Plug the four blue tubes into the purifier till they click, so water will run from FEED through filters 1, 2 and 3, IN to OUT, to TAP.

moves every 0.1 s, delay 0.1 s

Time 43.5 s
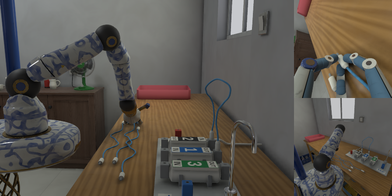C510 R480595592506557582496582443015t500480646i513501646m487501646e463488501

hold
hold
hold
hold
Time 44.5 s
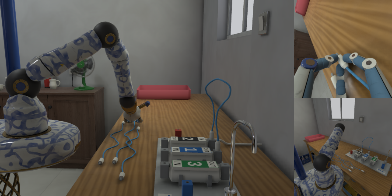C510 R480593592506561579496579439015t500480646i513501645m487501645e461485500

R508474485486498500500e482473491
R513473479484498500500
R517471473480498500500
R519469467477498500500
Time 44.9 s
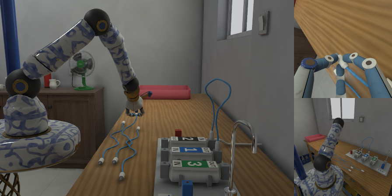C510 R484582586505574567499567426015t500480646i513501645m487501645e452473498

R524468460475499500500
R528473454473499499500
R530479451472498499500
R531485450472498500500
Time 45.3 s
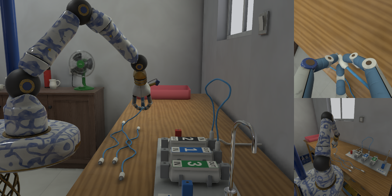C510 R494570570505591540502540408015t500480646i513501645m487501645e436464510

R533491449472498500500
R534495447472498499500
R533497447472498499500
R532498448472498500500
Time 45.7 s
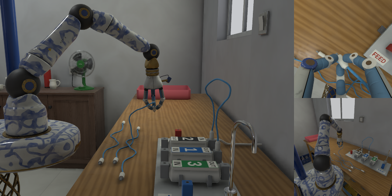C510 R511566546506600498506498400015t500480646i513500645m487501645e439471518

R531499451473497500500
R529501454474497499500
R525503460475498499500
R521505467477498500500
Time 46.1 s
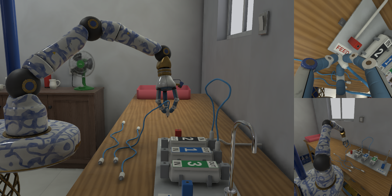C510 R523565528508594467510466406015t500480646i513500645m487501645e445480522

R515507476481498500500
R509507484486498500500
R505506492491499500500
R502505497495499500500
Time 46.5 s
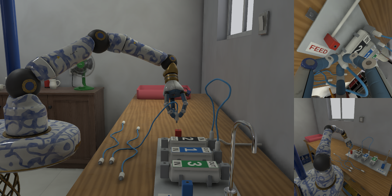C510 R530568516510581442512441420015t500480646i513500645m487501645e450493527

hold
R499500499499500499500
hold
R500500500500500500500
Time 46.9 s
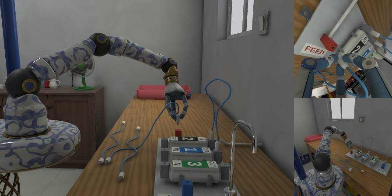C510 R530569515511579440512439422015t500480646i513500645m487501645e450494528

hold
hold
R501504501
R502508503500500501500
